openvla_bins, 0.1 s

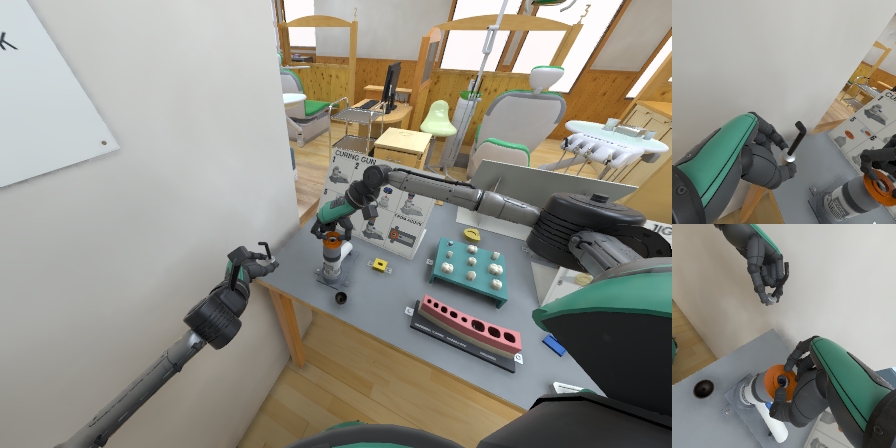R -11 45 619, 0 76 65, -100 -6 7, 15, tips 17 25 107, 18 65 108, 7 45 64, -10 42 57, -21 41 52. L -165 93 554, 50 1 87, 79 41 -46, 9, tips 15 -30 124, 15 -65 125, 7 -45 65, -10 -42 58, -22 -41 53. Base. Head -20 40. Camera 611, 0 -76 -65

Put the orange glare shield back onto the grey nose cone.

128 128 128 115 126 130 0 128 128 128 128 128 128 128 128 128 128 128 128 128 128 128 128 128 128 128 128 128 0 128 128 128 128 128 128 128 128 128 128 128 128 128 128 128 128 128 128 128 128
